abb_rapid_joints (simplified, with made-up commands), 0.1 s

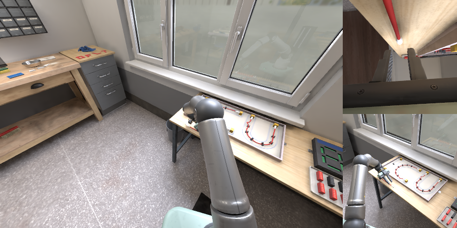R joints -22 55 -4 78 -36 92 -34, 549 31 41, -34 -77 -53, 91 -40 0, 23. Torso joints 350. Base. Camera 14 170 658, 72 17 -67, 23 -97 0
MoveAbsJ [-21.6,54.9,-3.9,78.5,-36.0,92.0,-33.9], v10, fine, tool0;
g_MoveTo 23.5;
Set_torso [350.4];
Set_base [0.0,0.0,0.0];

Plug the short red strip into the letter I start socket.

MoveAbsJ [-21.5,56.3,-4.2,79.0,-36.3,90.8,-32.9], v150, fine, tool0;
